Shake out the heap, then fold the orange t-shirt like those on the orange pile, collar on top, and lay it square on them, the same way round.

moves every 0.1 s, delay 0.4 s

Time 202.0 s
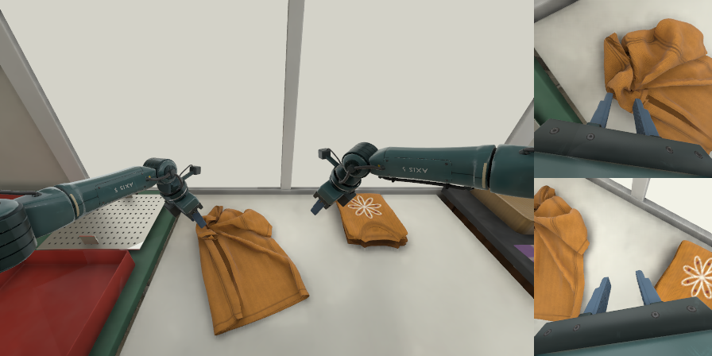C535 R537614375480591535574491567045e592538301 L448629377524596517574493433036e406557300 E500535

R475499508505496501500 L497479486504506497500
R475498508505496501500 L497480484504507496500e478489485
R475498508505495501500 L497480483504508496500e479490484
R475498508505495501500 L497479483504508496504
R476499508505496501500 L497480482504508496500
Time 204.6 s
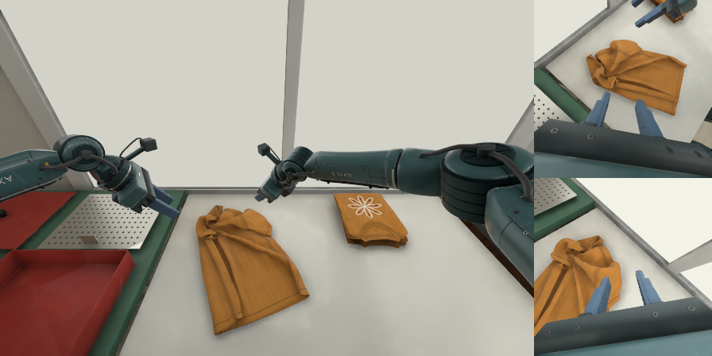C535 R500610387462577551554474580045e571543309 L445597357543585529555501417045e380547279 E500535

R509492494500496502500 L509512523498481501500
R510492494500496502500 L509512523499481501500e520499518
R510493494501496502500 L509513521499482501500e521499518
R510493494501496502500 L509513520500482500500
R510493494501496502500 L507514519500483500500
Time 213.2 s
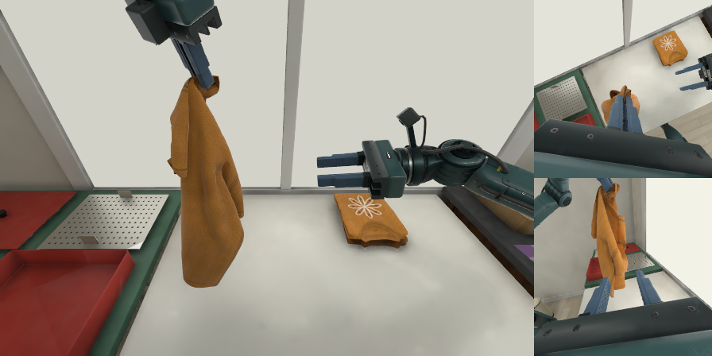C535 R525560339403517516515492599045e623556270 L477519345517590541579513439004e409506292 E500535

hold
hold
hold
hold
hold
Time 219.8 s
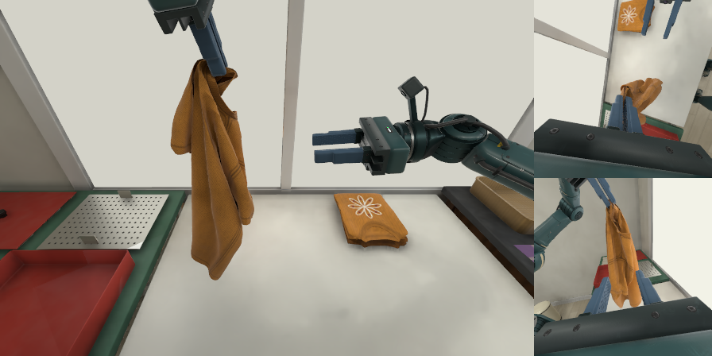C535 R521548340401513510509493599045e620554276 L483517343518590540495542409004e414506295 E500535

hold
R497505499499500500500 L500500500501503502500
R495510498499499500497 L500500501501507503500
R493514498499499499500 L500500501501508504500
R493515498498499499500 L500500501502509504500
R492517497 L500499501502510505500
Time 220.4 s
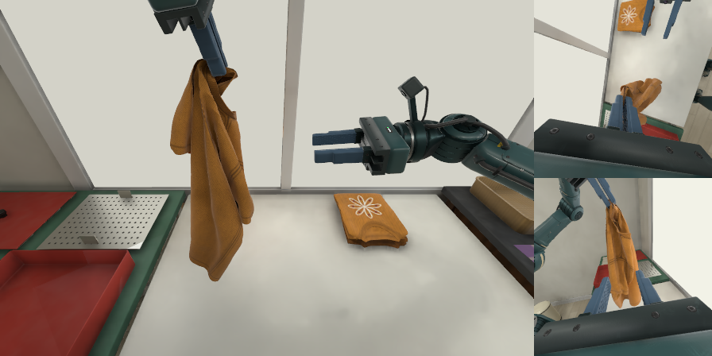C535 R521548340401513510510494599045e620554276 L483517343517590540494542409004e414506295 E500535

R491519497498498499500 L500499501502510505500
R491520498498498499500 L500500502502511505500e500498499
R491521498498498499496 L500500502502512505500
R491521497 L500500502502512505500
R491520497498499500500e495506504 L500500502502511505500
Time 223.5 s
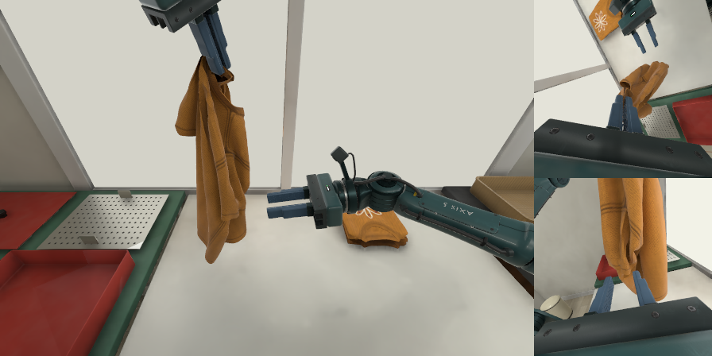C535 R499579336402517501502503600035e608567285 L484517345517590540437541435004e416506296 E500535

R482501501
R484501500
R487501501
R493500501
R498500500
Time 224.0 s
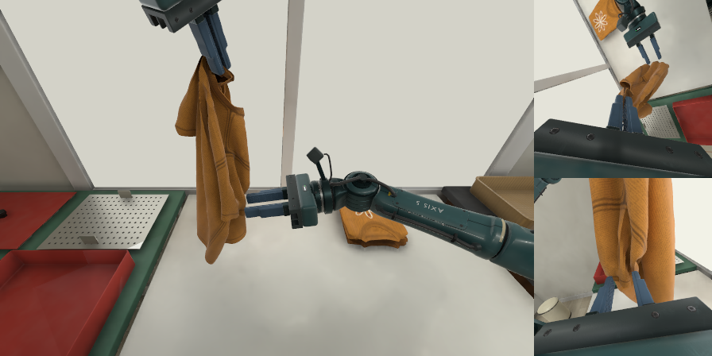C535 R488580337402517501501503600032e602568290 L484517345517590540437541435004e416506296 E500535

hold
hold
hold
hold
hold
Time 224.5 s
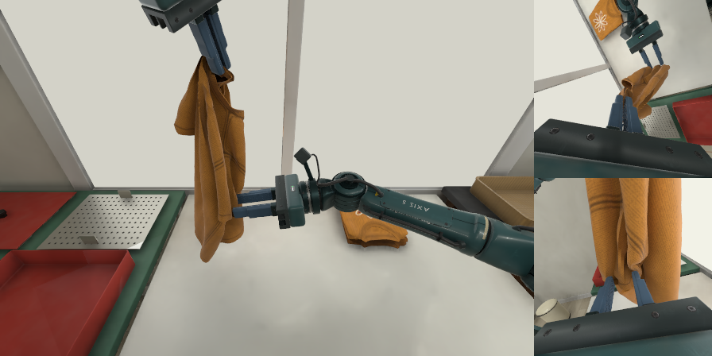C535 R485580337402518501502503600032e599568292 L484517345517590540437541435004e416506296 E500535

hold
hold
hold
hold
hold
hold
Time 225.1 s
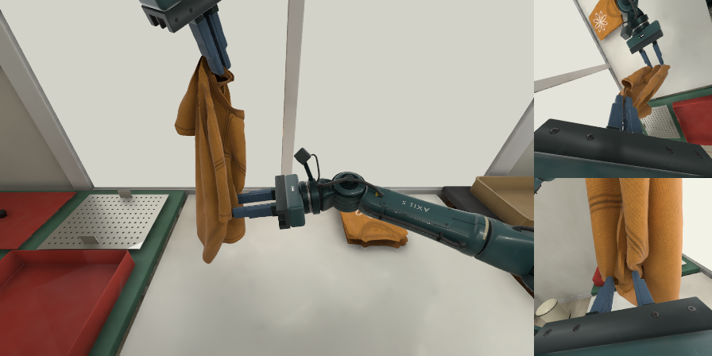C535 R485580337402517501502503600032e599568292 L484517345517590540437541435004e416506296 E500535

R498500501500500500497
R496500502500500500495
R496500502
R497500501
R498500501
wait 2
R500500500500500500490
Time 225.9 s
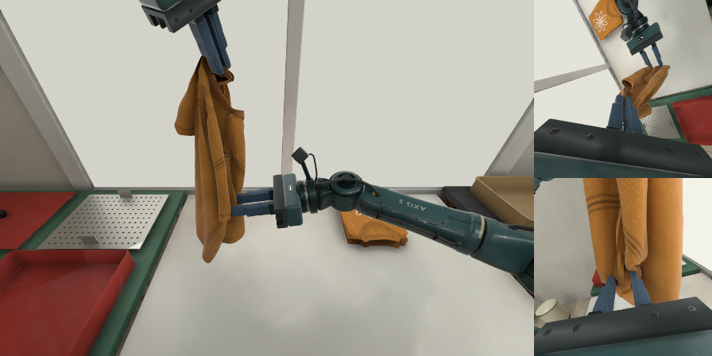C535 R484580338402517501501503600027e598568293 L484517345517590540437541435004e416506296 E500535

R500500500500500500490
R500500500500500500490
R500500500500500500492
R500500500500500500492
hold
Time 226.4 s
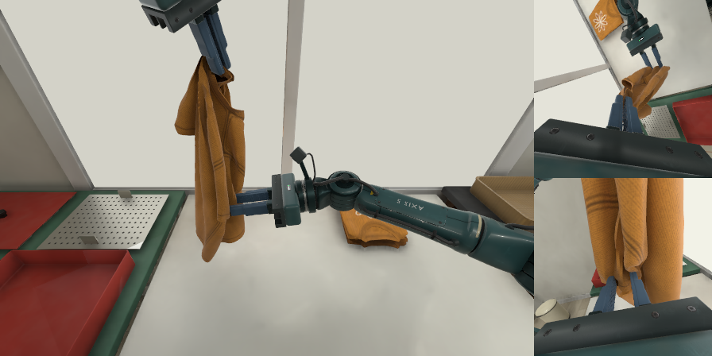C535 R483580338402518501502503600017e598568293 L484517345517590540437541435004e416506296 E500535

R500500500500500500495
hold
hold
hold
hold
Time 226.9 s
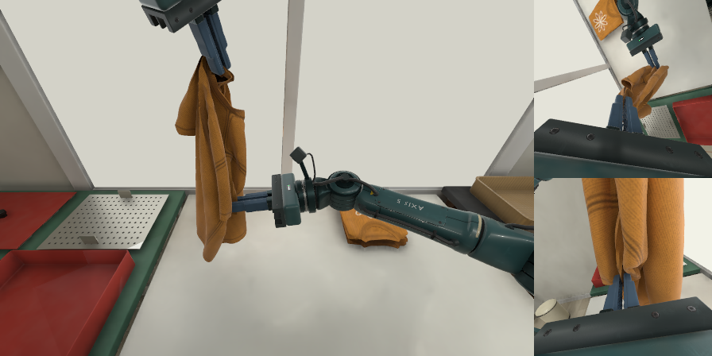C535 R483580338402518501502503600003e598568293 L484517345517590540437541435004e416506296 E500535

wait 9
R507494500500500499500 L499500500500499499500
R515488501501501498500 L498500500500497498500
R520484501501501497500 L497500499499495498500
R521483501501501497500 L497500499498494498500
R523481501502501497500e517480493 L497500499498493497500
R524480502502501497500 L497500500499493497500
R524479501502501496500 L497499499499493497500
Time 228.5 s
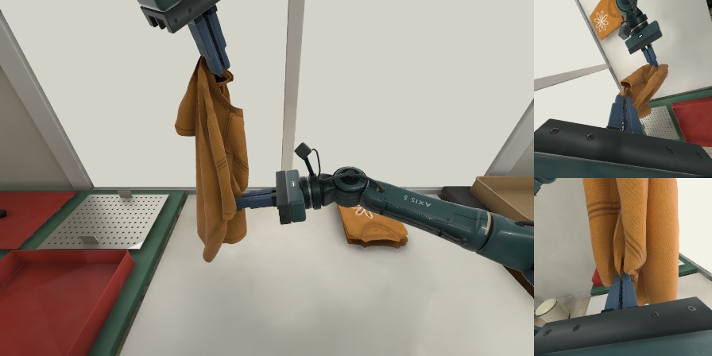C535 R487576339402520502503502600003e602564292 L483517345518590540440542432004e415506296 E500535

R524479502502501496500 L497499499498492497500
R523480502502501496500 L496500499498492497500
R521481502502502495500 L496500500498492497500
R519481501502502494500 L496500500498491496500
R518481501503502494500 L496500500498491496500
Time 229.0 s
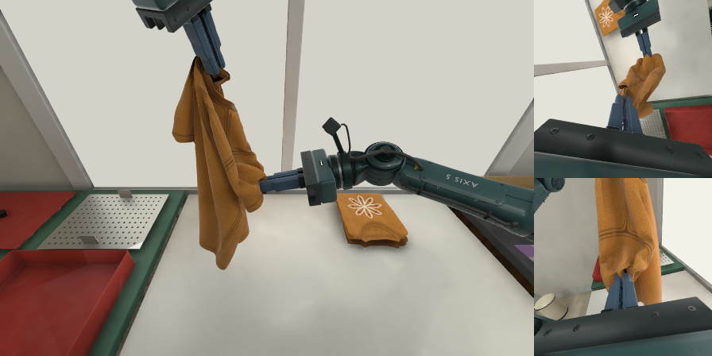C535 R500565339404526505505499600003e611553287 L481517345517590540452543424004e414506295 E500535

R518480502503502493500 L496500499498491496500
R518480502503502491500 L496500499498491496500
R518480502504503490500 L496500499498492496500
R517481501505503490500 L496500500498492497500
R516480501505503490500 L496500500498491497500
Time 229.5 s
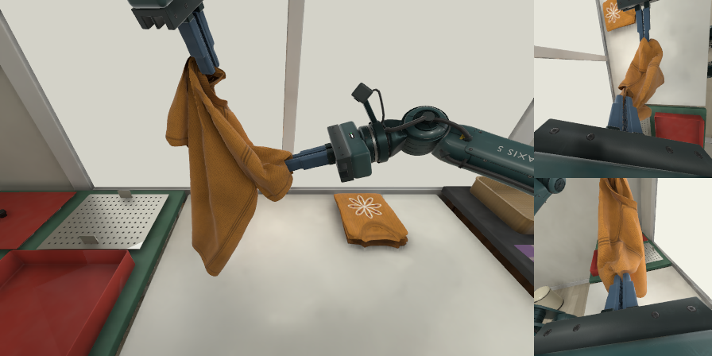C535 R512555340407535510508494599003e616544282 L479517345517591539468542415004e412506295 E500535

R516480502505503490500e502478494 L496500499498492497500
R515481502504503490500 L496500499498493497500
R515482502504503490500 L496500500498492497500
R514484502504502490500 L497500500498493497500
R513485502504502491500 L498499499499494497500
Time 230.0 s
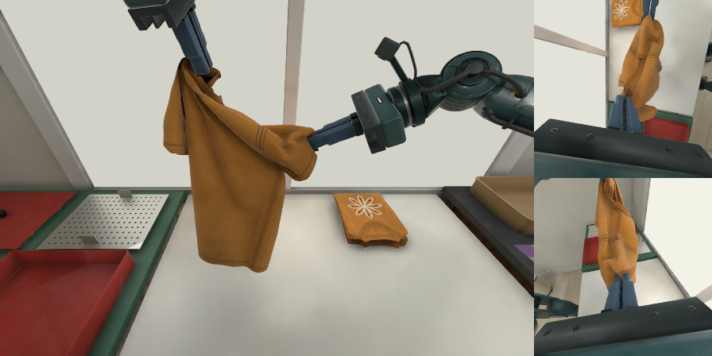C535 R521544341416551518512484598003e618533279 L477517344517591538485541410004e411506294 E500535

R511486501504502492500 L498499499499494497500
R509488501503502494500 L498500500499495498500
R505493501502501496500
hold
R500500500500500500500
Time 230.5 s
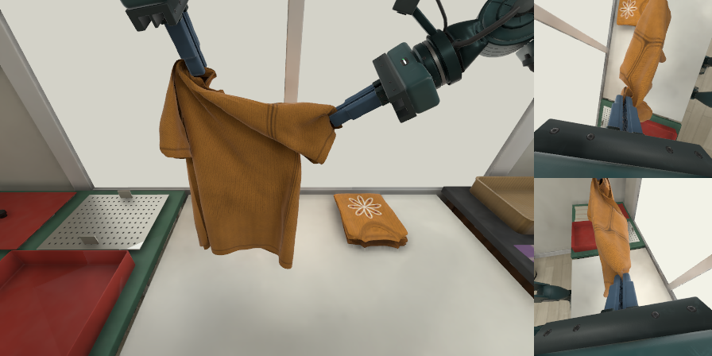C535 R529535342427564526512475596003e618525277 L475517344517591537499538408004e409507293 E500535

hold
hold
hold
hold
hold
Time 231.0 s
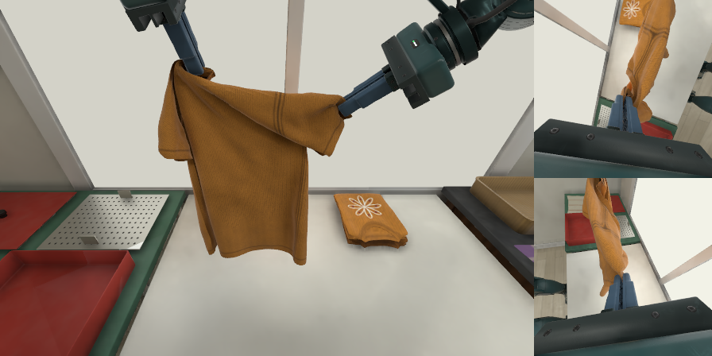C535 R531532342431566528512472595003e618523277 L475517344517591537502537407004e409507293 E500535

hold
hold
hold
hold
hold
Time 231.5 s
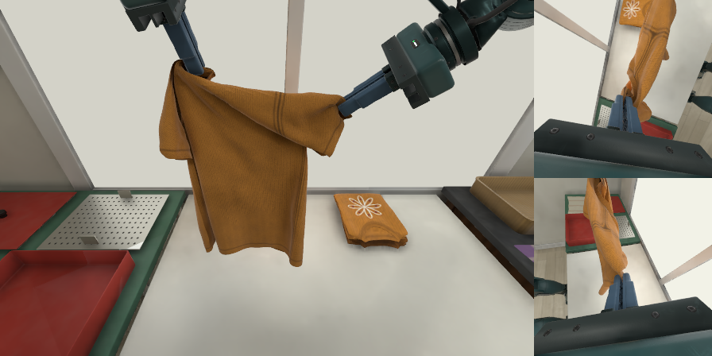C535 R531532342431566528512472595003e618524277 L475517344517591537502537407004e409507293 E500535

hold
hold
hold
hold
hold
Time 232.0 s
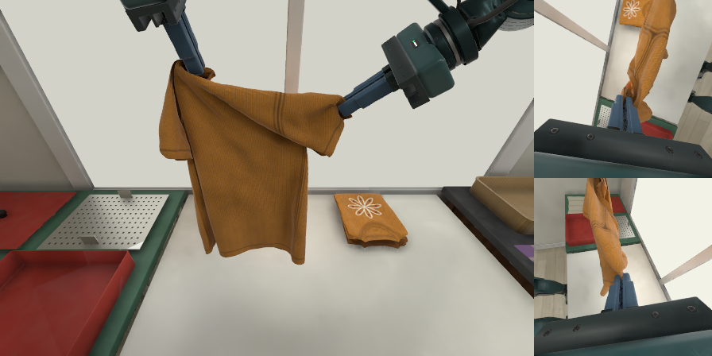C535 R531532342431566528512472595003e618524277 L475517344517591537502537407004e409507293 E500535

hold
hold
hold
hold
hold
